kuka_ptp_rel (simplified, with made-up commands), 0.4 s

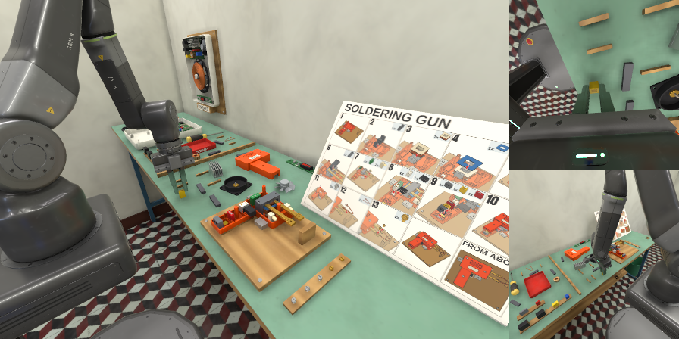R joints -33 44 124 -19 19 -30, 349 89 32, -2 -14 -99, 99 -16 0, 17. Torso joints 487. Base. Camera 179 -540 402, 52 72 -47, 79 -61 -5

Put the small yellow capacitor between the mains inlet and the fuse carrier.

PTP_REL {A1 -0.27, A2 -6.19, A3 -0.82, A4 4.76, A5 6.77, A6 -4.86}
GRIP(0.0)
